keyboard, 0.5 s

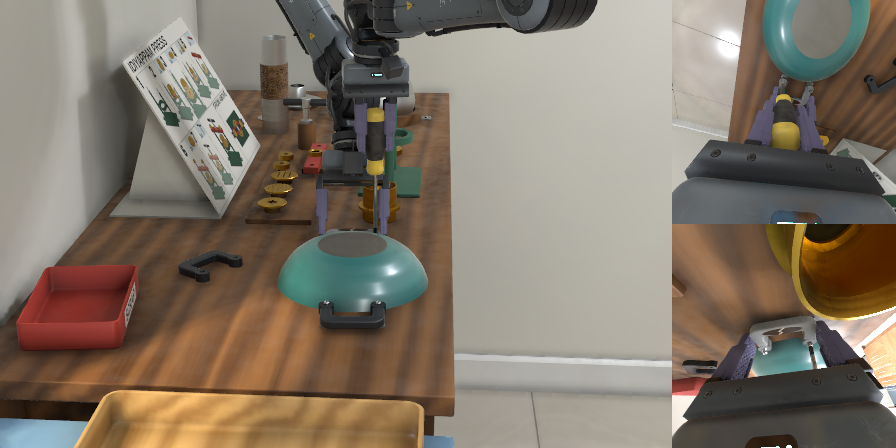R 22 620 1649, -1 87 -50, 100 0 -2, 85. L 55 469 1618, 0 100 0, -100 0 -6, 30. Base. Camera 643, 0 35 94, 100 1 0

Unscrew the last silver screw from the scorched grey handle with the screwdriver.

R> x10 L> d1 q58 x30
